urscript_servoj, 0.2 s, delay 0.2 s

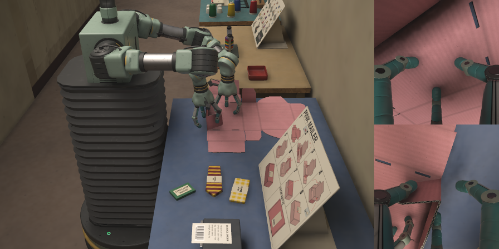R joints 98 16 -123 120 -128 73 103, 401 -57 41, 14 0 -99, -96 25 -13, 74, tips 0 -45 147, 39 22 147, -39 23 146. L joints 69 22 -83 93 -144 108 125, 492 75 15, 0 -1 -100, 0 100 -1, 68, tips 0 42 144, 37 -21 144, -36 -21 144. Torso joints 345. Base. Camera 433 -1546 980, -7 84 -54, 100 6 -4
servoj([1.7077, 0.2772, -2.1532, 2.0929, -2.2425, 1.2667, 1.7948]) # right
rq_move(122) # right
set_thumb([0.000, -0.045, 0.147]) # right
set_index([0.039, 0.022, 0.147]) # right
set_middle([-0.039, 0.023, 0.146]) # right
servoj([1.1983, 0.3871, -1.4513, 1.6163, -2.5168, 1.8877, 2.1798]) # left
rq_move(134) # left
set_thumb([0.000, 0.042, 0.144]) # left
set_index([0.037, -0.021, 0.144]) # left
set_middle([-0.036, -0.021, 0.144]) # left
set_torso([0.345])
set_base([0.000, 0.000, 0.0000])

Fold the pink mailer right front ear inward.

servoj([1.6360, 0.1863, -2.0453, 2.0714, -2.2915, 1.4047, 2.1615]) # right
set_thumb([0.000, -0.045, 0.146]) # right
servoj([1.1735, 0.3874, -1.4542, 1.5999, -2.5260, 1.8604, 2.1762]) # left
rq_move(131) # left
set_thumb([0.000, 0.041, 0.145]) # left
set_index([0.034, -0.024, 0.145]) # left
set_middle([-0.039, -0.022, 0.145]) # left
set_torso([0.343])
set_base([0.000, 0.000, -0.0001])
